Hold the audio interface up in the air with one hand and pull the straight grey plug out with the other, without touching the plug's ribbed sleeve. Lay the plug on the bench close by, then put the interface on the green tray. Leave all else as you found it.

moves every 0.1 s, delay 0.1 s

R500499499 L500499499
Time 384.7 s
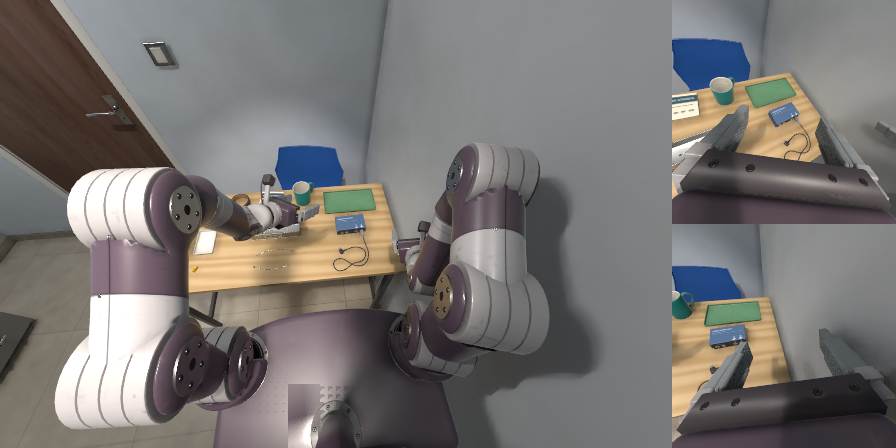C556 R557654347515549586597475497094e550557305 L473640363548553570586488450094e447550286

R496495502499500501500 L503499502500502501500
R489490507498500503500e486484483 L508499506500506501500
R479482513497500505500e478475472 L514499512500510502500
R471475519496500507500 L519498518500514503500
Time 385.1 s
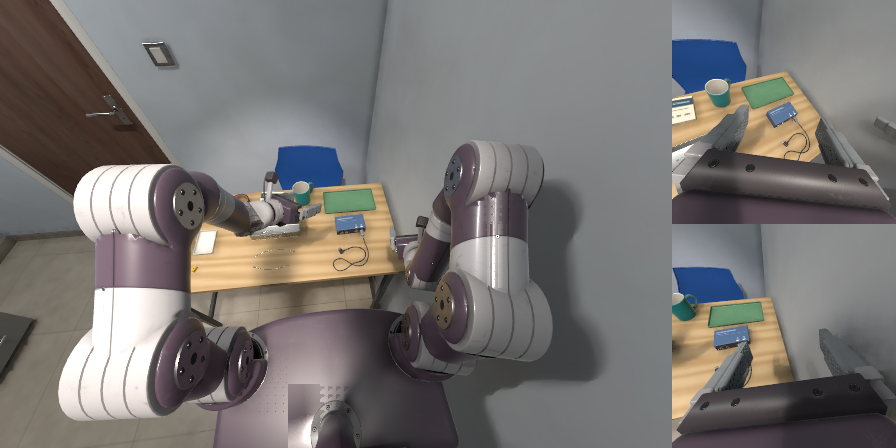C556 R553652349514551585598478497094e547554302 L475640365551554567583489446094e447551288

R465470523495500508500 L522498522500517504500
R463468524494500509500 L524498523500518505500
R463467524494500509500 L526497523501519505500
R465469522494499509500 L526497523501519504500
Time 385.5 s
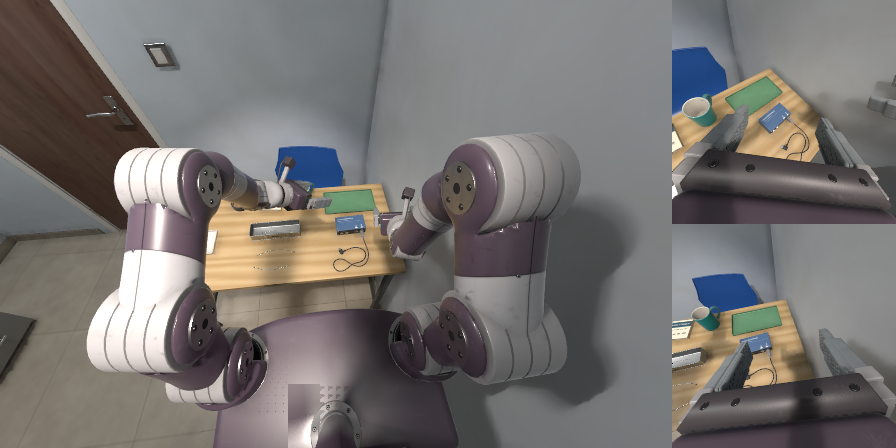C556 R539640359508559581599490498094e539542289 L485640375562558553568493427094e448553298

R471474518495499508500 L525497523500518504500
R479481513497499505500 L525497523500518504500
R488489508499499503500 L525497522501519504500
R495494503 L524498522501519504500
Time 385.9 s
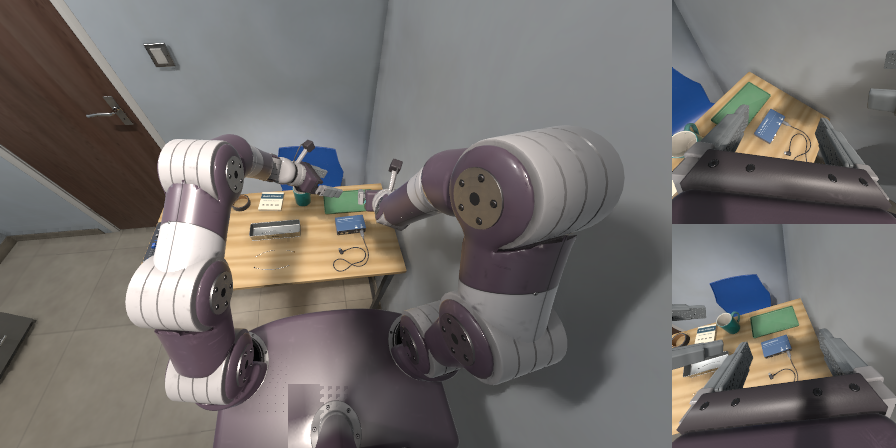C556 R527630365501564577600499499094e538537282 L496639385570563534546497411094e451559310

L523497522501518504500
R501499498500500500500 L523497521501517504500
L518498517500513503500
R500499499 L513499512500509502500
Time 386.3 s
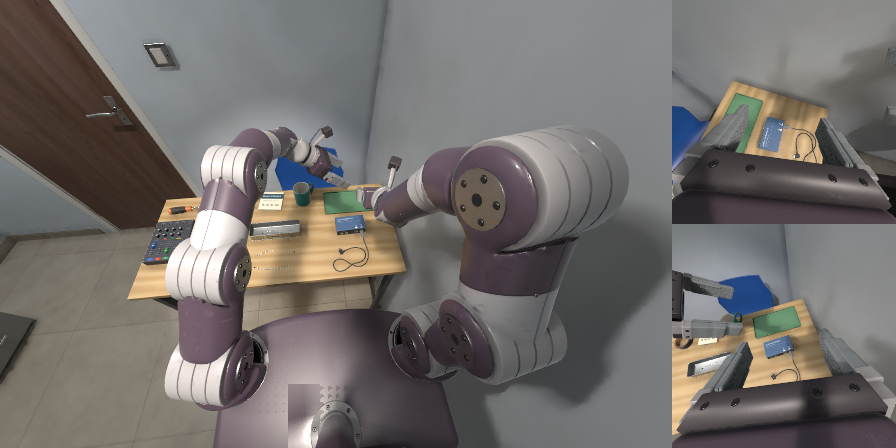C556 R526630366501564577600500499094e538537281 L504639393573567517524499403094e455571321

L507499506501506501500
hold
L500498499
L500498499
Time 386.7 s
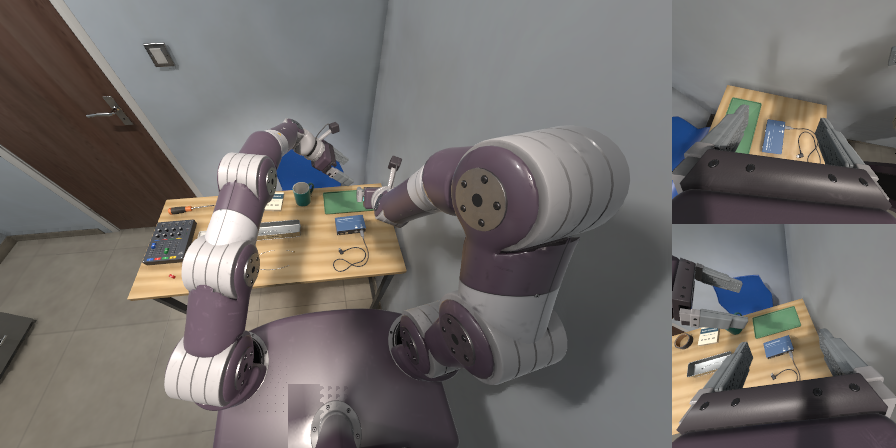C556 R526630366501564577600500499094e538536281 L508639397572568510514500401094e457578326

hold
hold
hold
L499498498
R500499498
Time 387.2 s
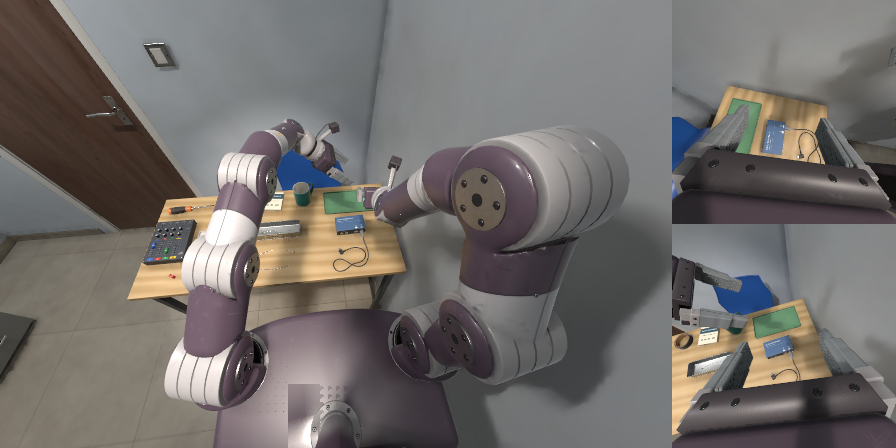C556 R526630366501564577600500499094e538537281 L508639397572568510514500401094e457578326

hold
hold
hold
Re500502500 Le500503500
R499501499e500504500 L500502498e500505500
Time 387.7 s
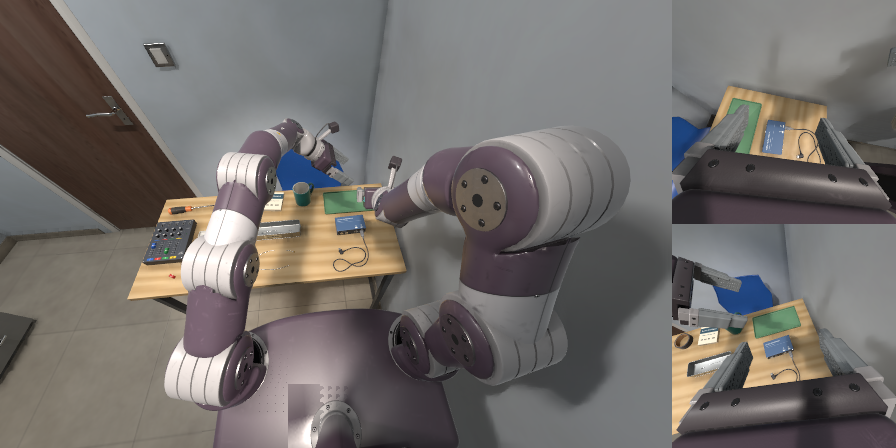C556 R527629366501564577600500499094e538536281 L508638397572568511514500401094e457578326

R499506499e500507500 L500506498e500508500
R500510499e500512501 L500510499e500512500
R500515499e500516501 L500514499e500517501
R500519499e499519502 L500518499e500520501
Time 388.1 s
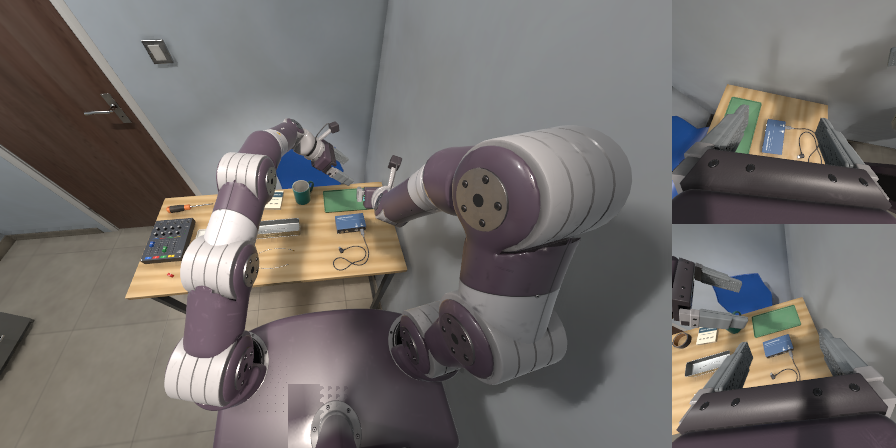C556 R526629366501564577600500499094e538536281 L508638397572568511514500401094e457577326

R500523499e499521505 L499522499e500522501
R500522499e499521504 L499522499e500522501
R500520498e499520501 L500520499e500521501
R499518498e500519500 L500518499e500520501
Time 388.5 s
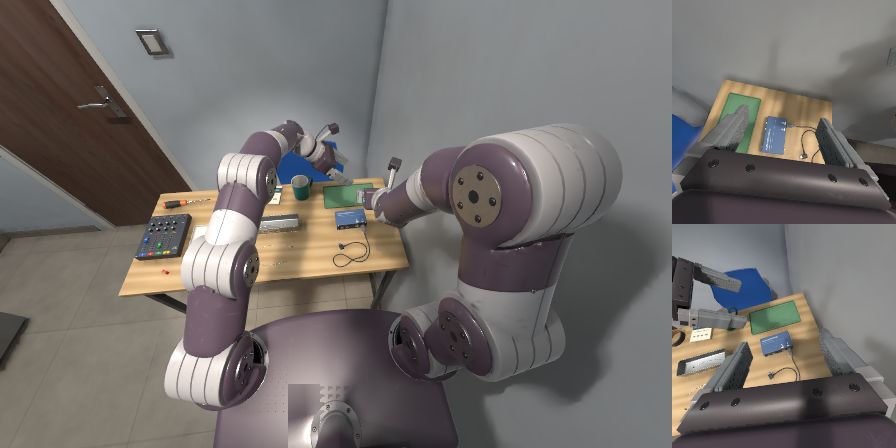C556 R527631366501564577600500499094e537536282 L508639397572568511514500401094e457577326

R499518498e499519502 L500519498e500520501
R500516499e500518501 L499517498e500519500
R500518499e500519501 L499517499e500519500
R500519499e500520501 L500517499e500520501
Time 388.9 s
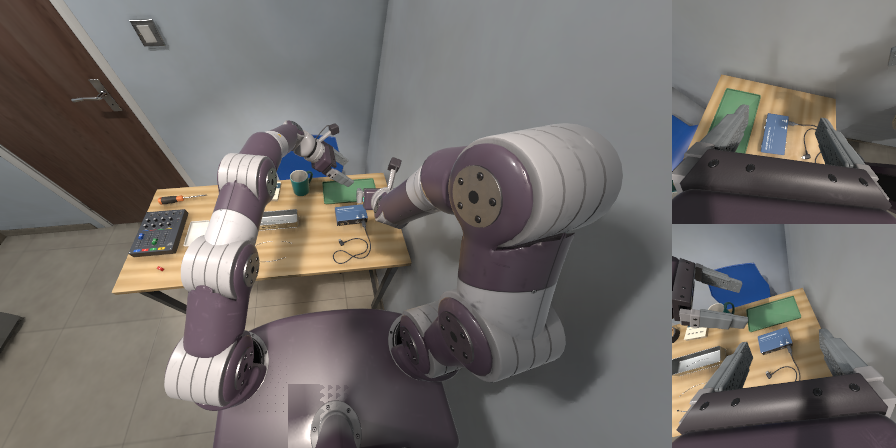C556 R527630366501564577600500499094e537536282 L508640397572568511514500401094e457577326

R500518499e500520501 L500518499e500520501
R500517499e500518501 L500518499e500519500
R499516499e500518501 L500517498e500519500
R499517499e500519500 L500517499e500519500
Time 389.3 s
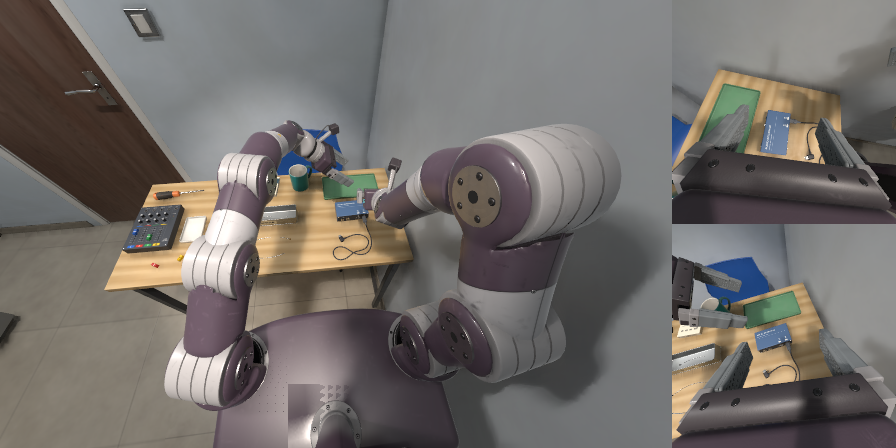C556 R527631366501564577600500499094e537536282 L508640397572568511514500401094e457577326

R500518499e500519501 L499517499e500520501
R500519499e500519502 L499519499e500520501
R500517499e500518500 L500517499e500519500
R499516499e500518500 L500517499e500519500
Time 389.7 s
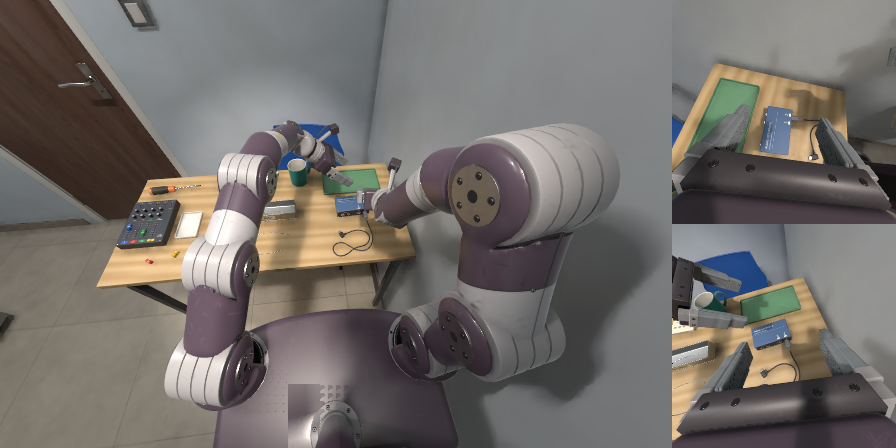C556 R527631366501564577600500499094e537536283 L508640397572568511514500401094e457577326

R500517499e500518501 L500517498e500519500
R500518499e500519501 L500517499e500519500
R500518499e500519500 L500517499e500520500
R499517499e500519499 L499517499e500520500
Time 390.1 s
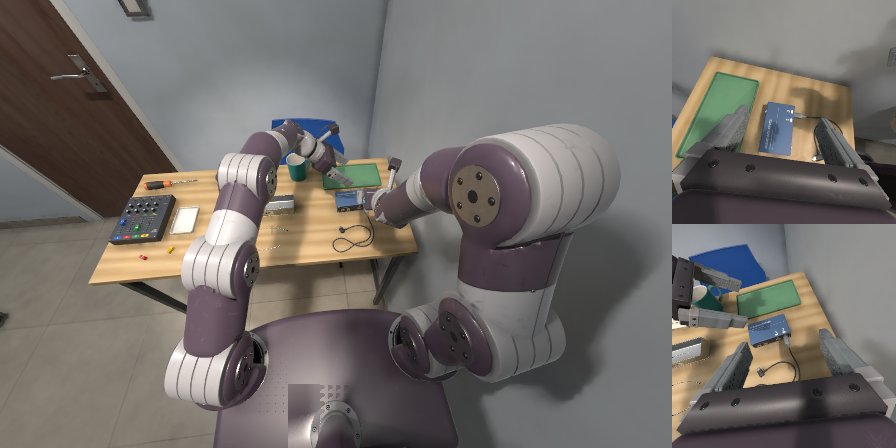C556 R527631366501564577600500499094e537537283 L508640397572568511514500401094e458578326

R499518498e500519500 L499518499e500520500
R500519498e499519501 L500519499e500520501
R500517499e500518501 L500518499e500519500
R500516500e500518501 L500516499e500518500
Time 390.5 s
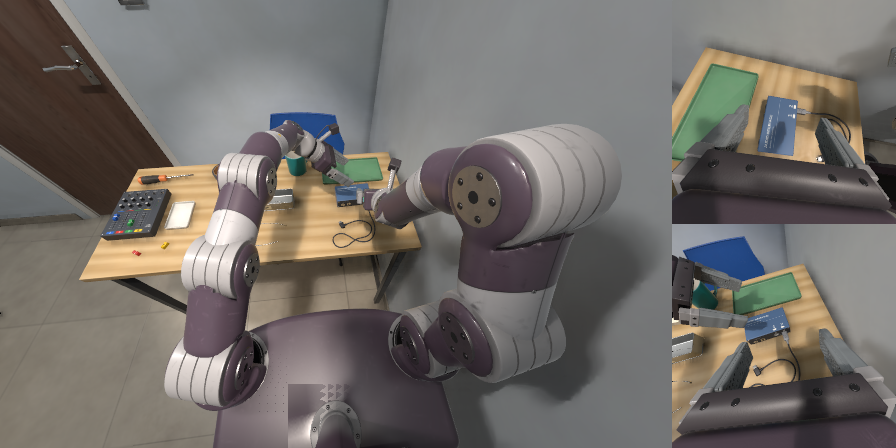C556 R527631366501564577600500499094e537536282 L508640397572568511514500401094e457577326

R500516499e500518500 L499515499e500518500
R500517499e500518500 L500516499e500519500
R500518499e500519501 L500518499e500520500
R500518499e499519501 L500519499e500520500
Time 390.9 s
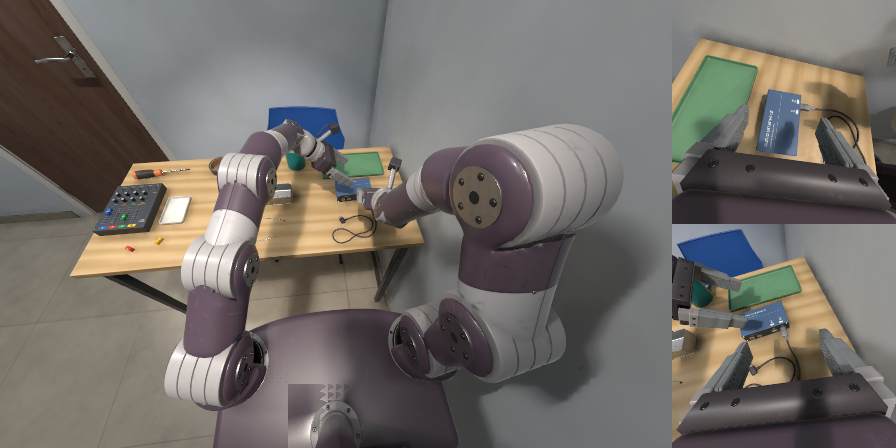C556 R527630366501564577600500499094e537536282 L508639397572568511514500401094e457577326

R499516499e500518500 L499516499e500519500
R499512499e501516497 L500512499e500516499
R500508499e501513496 L500507499e500512499
R500503499 L500503499
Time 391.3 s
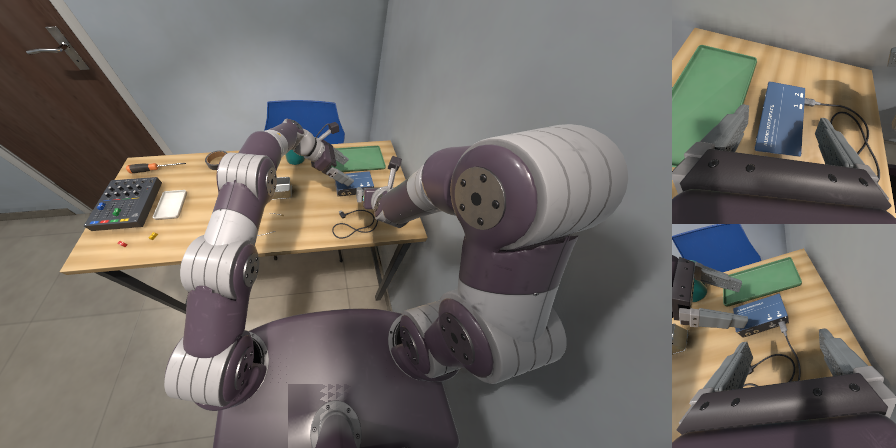C556 R526629366501564577600500499094e538536282 L508639397572568511514500401094e457577326

hold
hold
hold
hold
L503507499
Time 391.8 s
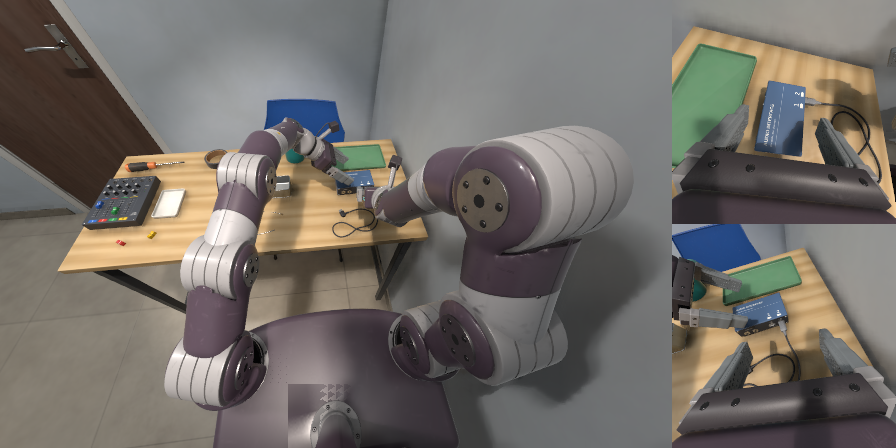C556 R526629366501564577600500499094e538536281 L508638397572568511514500401094e457578326

L507515499
L509521499
L510522499
L509520500
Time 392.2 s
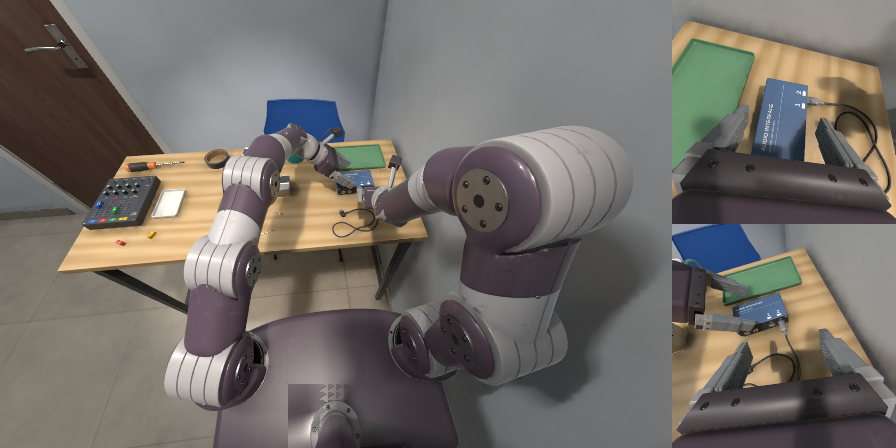C556 R526629366501564577600500499094e538536281 L510644397572568510514500401094e459581327

L509516500
L508513500500499500500
L506511500
L503507499
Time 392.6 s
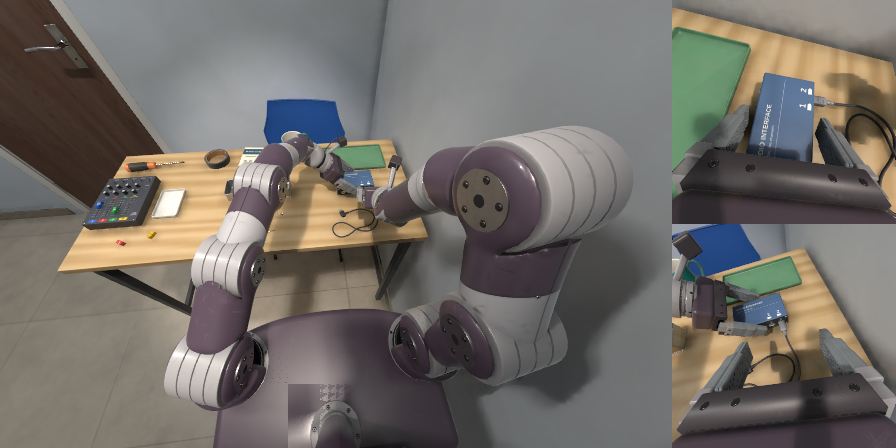C556 R526629366501564577600500499094e538536281 L514651397572568511515500401094e461586328

hold
hold
L500499499500500500460
L500499500500500500460
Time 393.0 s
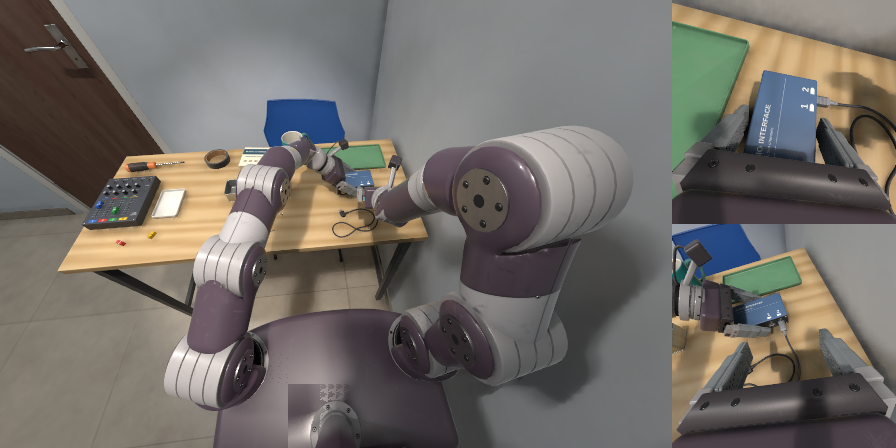C556 R526629366501564577600500499094e538536281 L515653397572568511515500401094e462587328

L500499499500500500460
L500499499501500500490
L500499499501500500490
L500499499500500500490
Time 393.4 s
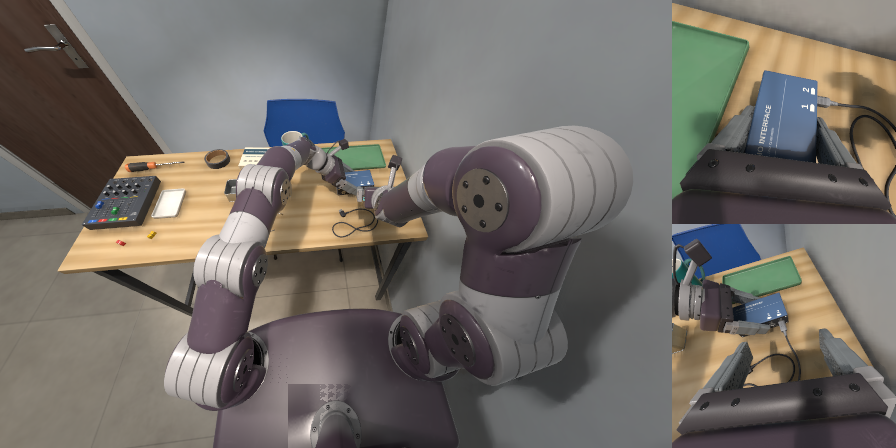C556 R526629366501564577600500499094e538536281 L515653397572568511515500401079e462587328

hold
hold
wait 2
L499491500
L500483499
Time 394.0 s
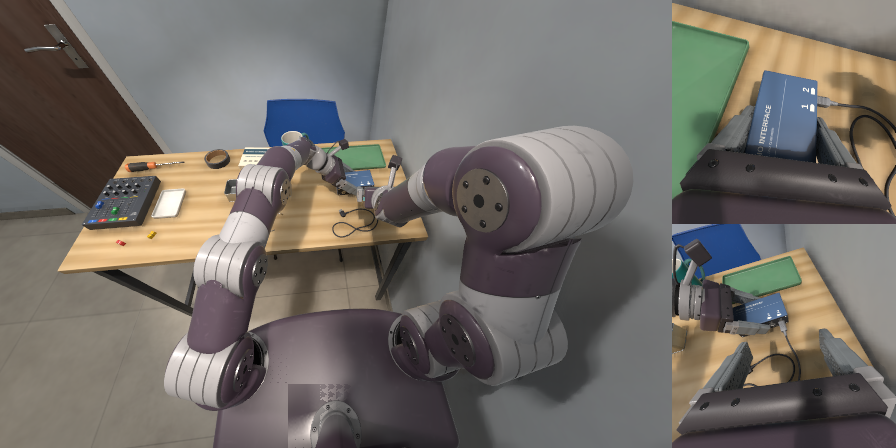C556 R526629366501564577600500499094e538536281 L515653397572568511515499401079e462587328

L501473499501502500500
R500499500500500500471 L501467497500505500500
R498500506 L502463497500508499500
R496501513500500500460 L503465497500510499500
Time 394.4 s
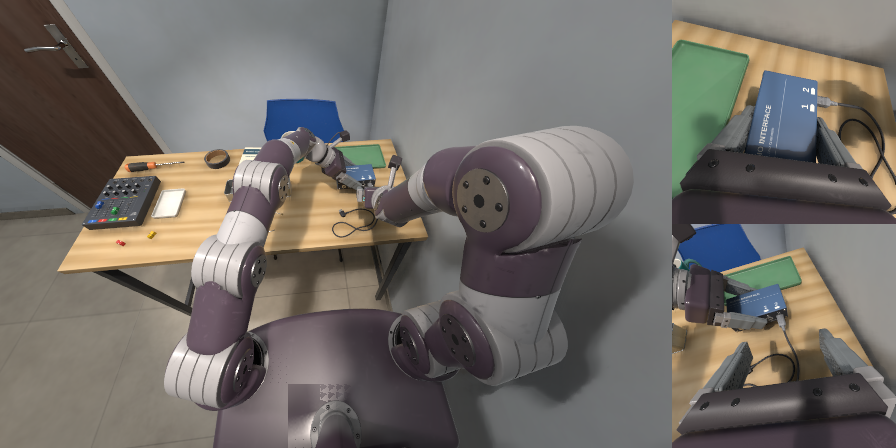C556 R526629366501564577600500499082e538536281 L516644397572569508512500401079e462583327

R495501516500500500474 L503472498500509499500
R496500514 L502481498500506499500
R498499508 L501490498500503499500
L500495498
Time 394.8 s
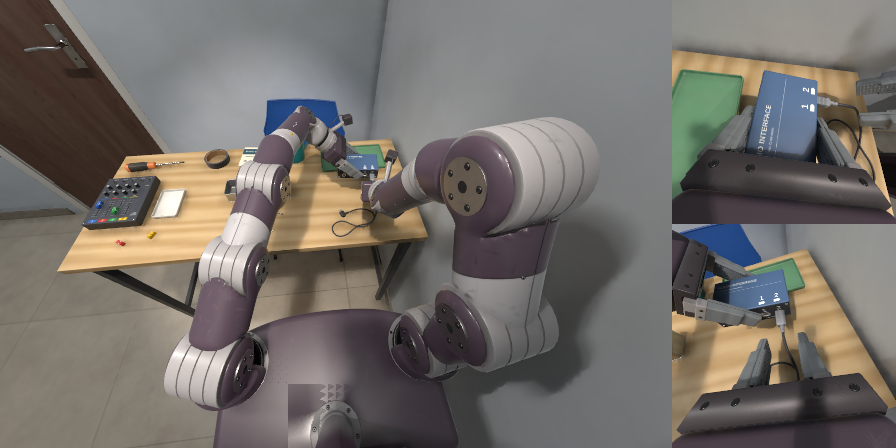C556 R525630372501565576600500499039e536538286 L517633396573568500500500400079e462586329

hold
hold
R499499499
hold
R500499503500500500490
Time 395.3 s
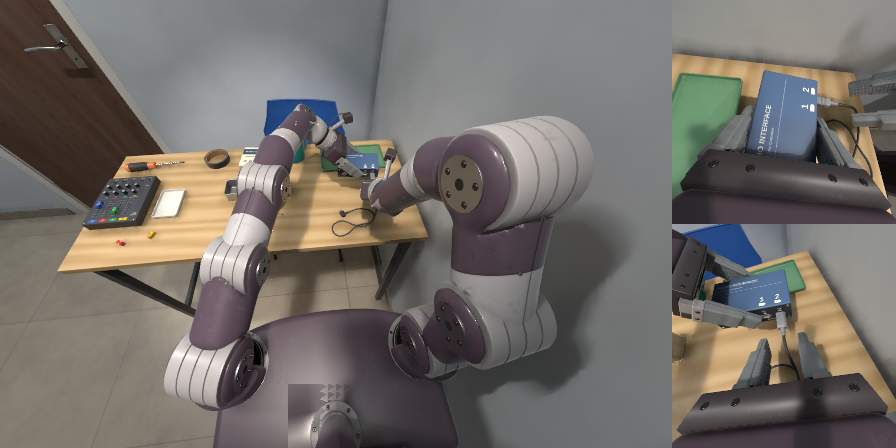C556 R525630373501564576600500499039e536538287 L517632396573568499499500400079e462587329

R501500512500501500500
R501501517
R500503518500501500497
R500503516
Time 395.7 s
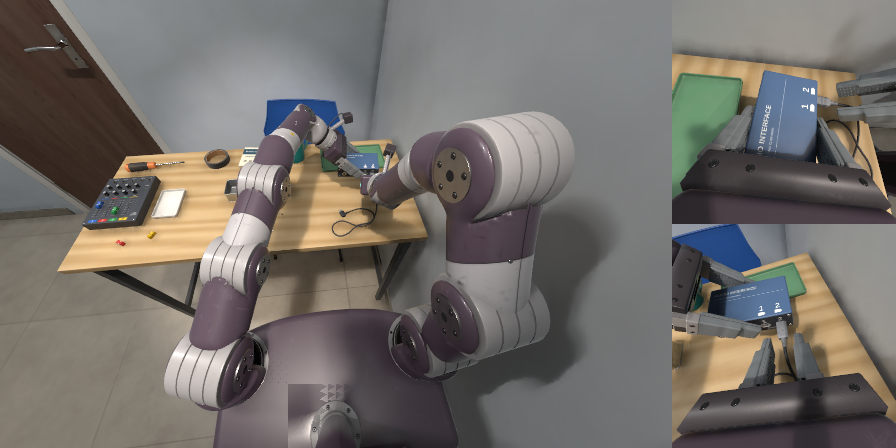C556 R525630378501565576600500498026e536539290 L517632396573568499499500400079e462587329

R500503514
R500502509
R500500504
hold
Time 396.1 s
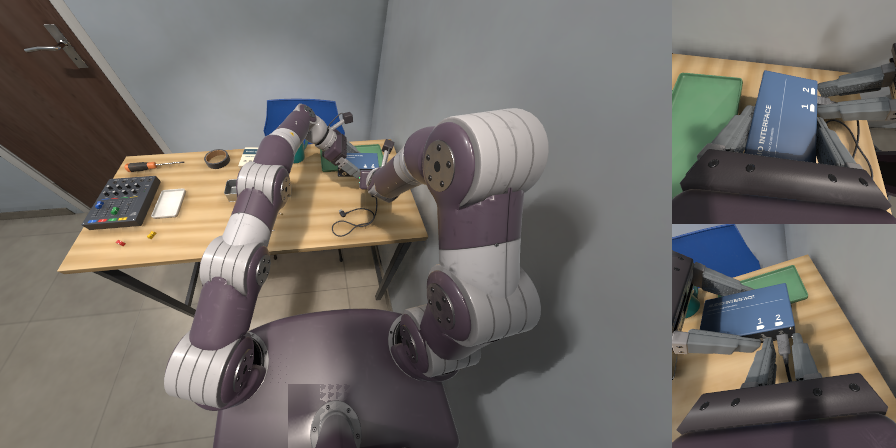C556 R525632384502565576600500498026e535541296 L517632396573568499499500400079e462587329

hold
R499499498501500500474
hold
R500499499
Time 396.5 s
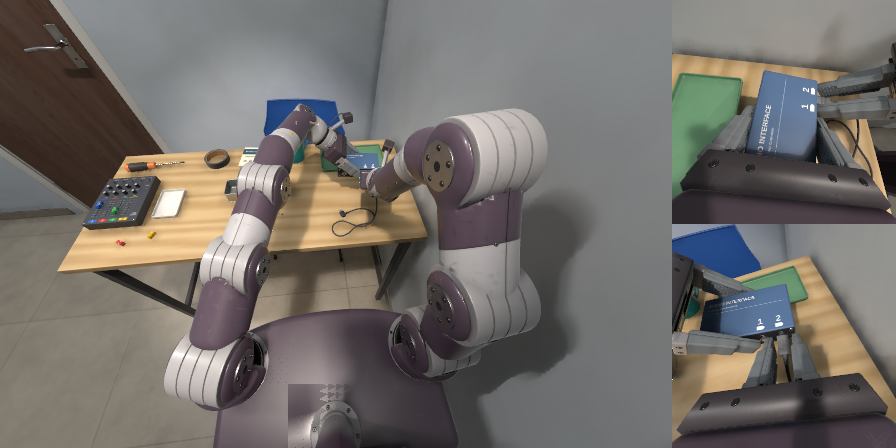C556 R525632384502564577600500498015e535541296 L517632396573568499499500400079e462587329

hold
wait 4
R499498499
hold
hold
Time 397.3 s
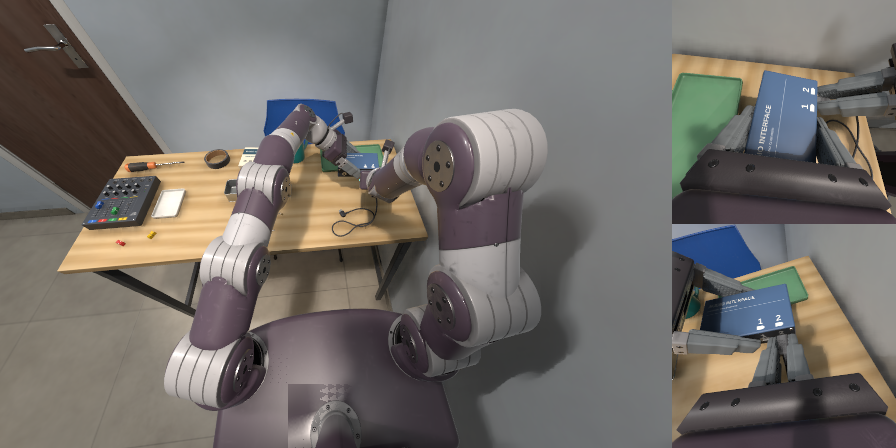C556 R525632384502564577600500498015e535541296 L517632396573568499499500400079e462587329

hold
R500498495
R499499492500501500500
R499499491500502499500
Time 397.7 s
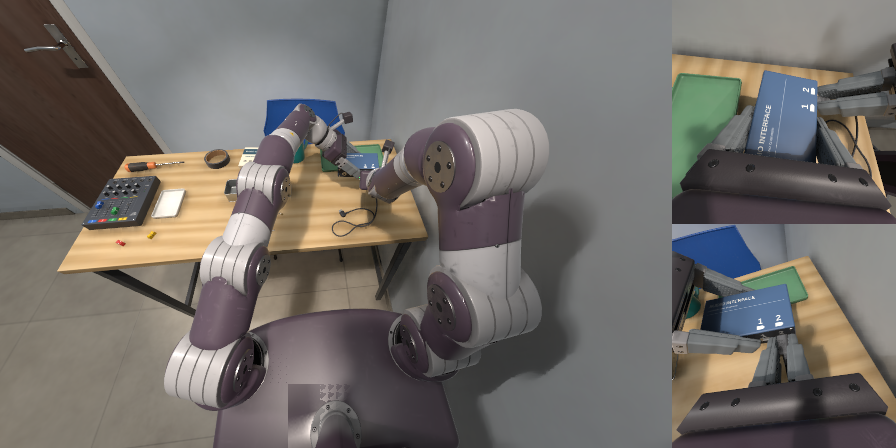C556 R525632383502564577600500497015e535541295 L517632396574568498498499400079e462587329

R499499491
R499500490499501500500
R499500490499502500500
R499500490
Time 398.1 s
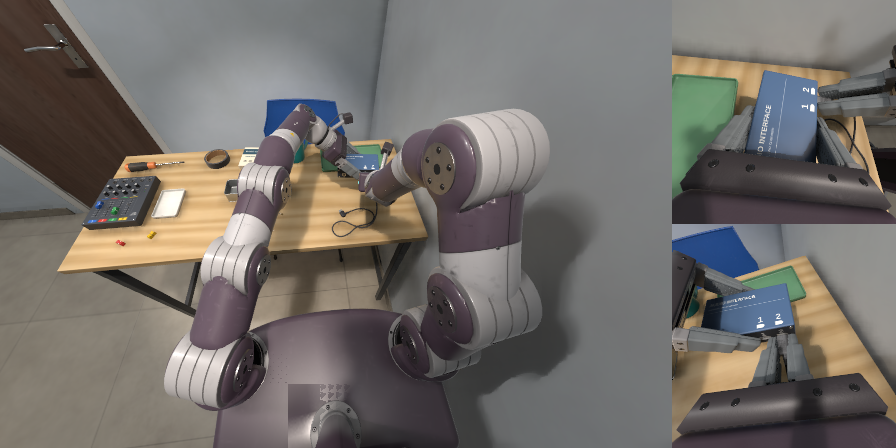C556 R525632381504564577600500495015e534541295 L517632395573568497497499400079e462587329

R499499493
hold
R500499498
hold
hold
